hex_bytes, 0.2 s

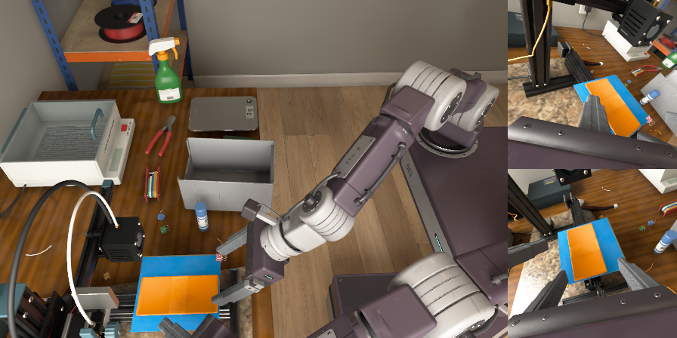R -56 690 348, -65 76 0, 2 2 100, 94. L -145 695 247, -59 57 57, 60 -16 78, 0. Camera 849, 0 75 67, 100 -1 0

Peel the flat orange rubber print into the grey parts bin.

81D76E8368478AB76F25481C7CF83F846812987FFF
